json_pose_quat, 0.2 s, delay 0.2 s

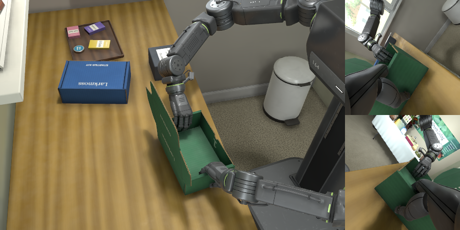R 542 -128 27, 13 12 -98, -12 99 10, 3, tips 14 33 104, 20 49 105, 3 49 105, -11 48 102, -23 48 92. L 539 105 20, 28 -16 -95, 8 99 -15, 3, tips 13 -32 103, 18 -48 104, 4 -48 105, -10 -47 102, -24 -47 92. Base. Camera 857 609 958, -24 -63 -74, -94 34 1
{"right": {"position": [0.542, -0.128, 0.027], "rotation": [0.070, -0.056, 0.994, 0.056], "gripper": 0.003, "thumb": [0.014, 0.033, 0.104], "index": [0.020, 0.049, 0.105], "middle": [0.003, 0.049, 0.105], "ring": [-0.011, 0.048, 0.102], "little": [-0.023, 0.048, 0.092]}, "left": {"position": [0.539, 0.105, 0.020], "rotation": [0.142, 0.030, 0.986, -0.079], "gripper": 0.003, "thumb": [0.013, -0.032, 0.103], "index": [0.018, -0.048, 0.104], "middle": [0.004, -0.048, 0.105], "ring": [-0.010, -0.047, 0.102], "little": [-0.024, -0.047, 0.092]}, "base": [0.000, 0.000, 0.000]}

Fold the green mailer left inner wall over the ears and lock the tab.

{"right": {"rotation": [0.069, -0.054, 0.995, 0.056], "gripper": 0.000, "thumb": [0.018, 0.066, 0.084], "index": [0.017, 0.031, 0.097], "middle": [0.004, 0.040, 0.101], "ring": [-0.010, 0.044, 0.100], "little": [-0.022, 0.046, 0.091]}, "left": {"position": [0.538, 0.105, 0.008], "rotation": [0.144, 0.028, 0.986, -0.081], "gripper": 0.000, "thumb": [0.016, -0.059, 0.089], "index": [0.017, -0.036, 0.099], "middle": [0.004, -0.040, 0.101], "ring": [-0.010, -0.043, 0.100], "little": [-0.023, -0.044, 0.091]}}
